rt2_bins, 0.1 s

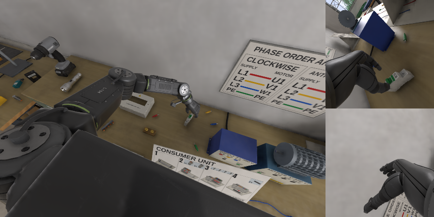R 448 -382 1493, 85 52 8, 53 -84 -15, 81, tips 13 -10 103, 18 89 104, 3 89 105, -11 90 102, -24 88 86. L 510 -3 881, 14 -4 -99, 27 96 0, 23, tips 13 -14 105, 13 -64 105, 5 -37 62, -8 -34 56, -18 -33 51. Base. Head 22 58. Camera 118 24 1516, 49 20 -85, 38 -93 0

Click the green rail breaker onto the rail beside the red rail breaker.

0 128 128 128 128 128 128 0 128 128 128 128 128 128 128 128 128 128 128 128 128 128 128 128 129 122 128 128 128 181 128 128 128 128 128 128 128 128 128 128 128 128 128 128 128 128 128 128 128 128
